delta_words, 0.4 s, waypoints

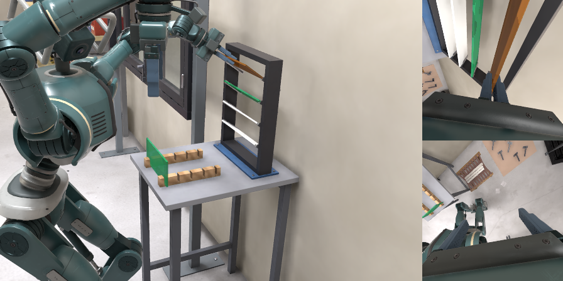R -102 244 844, 0 100 0, 5 0 -100, 110. L 88 354 1532, 84 54 5, 51 -82 25, 6. Base. Camera 765, 2 40 92, 100 -4 0

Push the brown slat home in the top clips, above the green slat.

R right 4 down 1 away 2 tipaway 0 L right 47 down 37 away 23 tipaway 0 close 6
